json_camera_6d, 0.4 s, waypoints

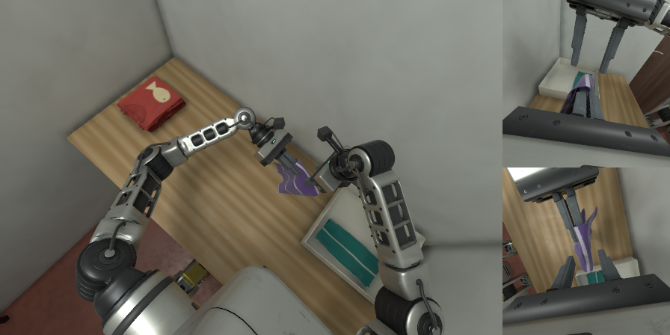R 173 21 619, -24 18 96, 69 -66 29, 43. L 132 6 657, 72 69 9, -64 70 -31, 3. Base. Camera 1653, 8 -34 -94
{"right": {"position": [0.173, 0.021, 0.619], "rotation": [-0.686, -0.727, -0.034, 0.689, -0.663, 0.292], "gripper": 0.043}, "left": {"position": [0.132, 0.006, 0.657], "rotation": [0.279, -0.169, -0.945, -0.636, 0.705, -0.314], "gripper": 0.003}, "base": [0.000, 0.000, 0.000]}

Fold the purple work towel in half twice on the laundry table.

{"right": {"position": [0.174, 0.025, 0.618], "rotation": [-0.628, -0.765, -0.142, 0.711, -0.639, 0.295], "gripper": 0.043}, "left": {"position": [0.131, 0.006, 0.657], "rotation": [0.332, -0.113, -0.936, -0.636, 0.706, -0.311], "gripper": 0.005}, "base": [0.000, 0.000, 0.000]}
